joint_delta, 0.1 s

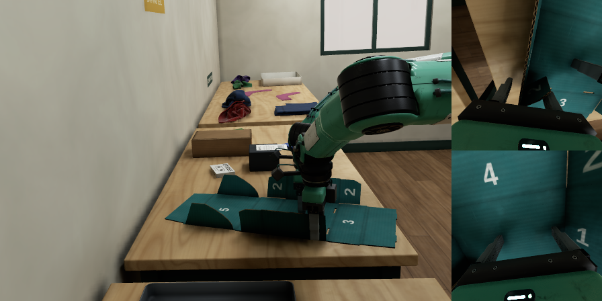R joints 81 18 -103 85 82 -74 71, 596 -26 815, 0 0 -100, -2 -100 0, 105. L joints 94 35 -119 105 89 -59 67, 542 139 836, -1 -9 -100, -3 -100 9, 62. Torso joints 633. Base. Camera 403 1151 1316, 33 -91 -26, -94 -32 -5

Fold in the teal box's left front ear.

R495499497496498504499501 L501486502480511483492500 B500500500
